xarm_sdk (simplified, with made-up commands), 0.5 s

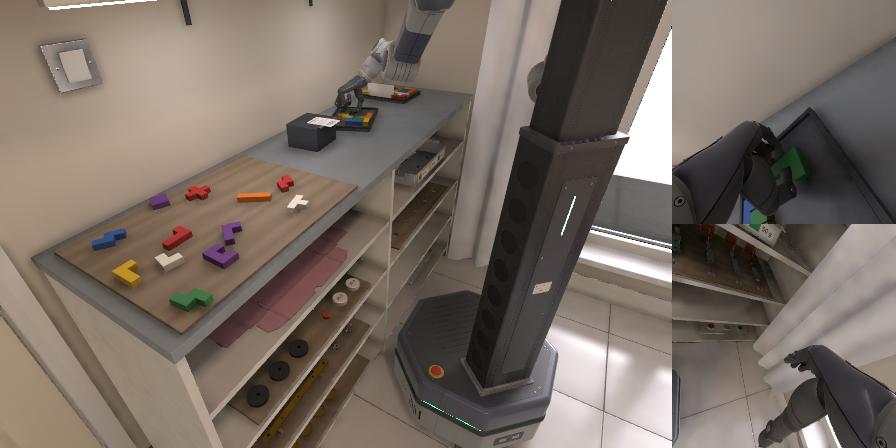R 220 -331 625, -1 0 -100, 100 1 -1, 96, tips 15 -12 123, 21 106 124, 4 106 125, -13 107 122, -28 104 102. L 602 287 887, -17 10 -98, -40 -92 -3, 7, tips 17 -32 107, 18 -61 108, 6 -45 63, -10 -43 56, -22 -42 51. Base. Camera -729 612 1327, 81 -16 -56, -22 -98 -4
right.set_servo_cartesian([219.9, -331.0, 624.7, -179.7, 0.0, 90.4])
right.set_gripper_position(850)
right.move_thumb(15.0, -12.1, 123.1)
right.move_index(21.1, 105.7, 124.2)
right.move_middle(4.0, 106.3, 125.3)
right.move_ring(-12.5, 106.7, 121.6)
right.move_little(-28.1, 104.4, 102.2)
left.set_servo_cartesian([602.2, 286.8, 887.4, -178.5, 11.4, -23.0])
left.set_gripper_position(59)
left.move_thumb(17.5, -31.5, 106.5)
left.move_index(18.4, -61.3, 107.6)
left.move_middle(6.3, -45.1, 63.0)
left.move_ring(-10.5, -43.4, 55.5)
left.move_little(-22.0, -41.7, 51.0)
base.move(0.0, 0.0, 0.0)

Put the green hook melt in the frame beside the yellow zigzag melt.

right.set_servo_cartesian([220.1, -331.0, 624.6, -179.7, 0.0, 90.4])
right.move_thumb(14.9, -12.0, 123.1)
left.set_servo_cartesian([602.2, 287.1, 885.3, -178.5, 11.4, -23.0])
left.set_gripper_position(0)
left.move_thumb(17.9, -37.9, 104.1)
left.move_index(19.9, -52.5, 102.6)
left.move_middle(6.4, -44.4, 62.6)
left.move_ring(-10.7, -43.7, 55.3)
left.move_little(-21.6, -41.7, 51.0)
